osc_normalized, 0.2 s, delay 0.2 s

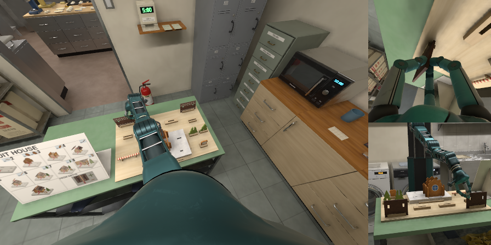R 643 351 93, -6 37 -93, -97 -23 -2, 4, tips 0 -15 153, 7 4 151, -7 4 152. Base. Camera 103 -1 759, 59 -1 -81, -2 -100 0

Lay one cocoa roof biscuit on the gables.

[-0.002, -0.002, 0.119, 0.000, 0.000, 0.000, 1.00, 0.000, 0.000, 0.000, 0.000, 0.000, 0.000, -0.008, -0.003, 0.001, 0.000, 0.000, 0.000]
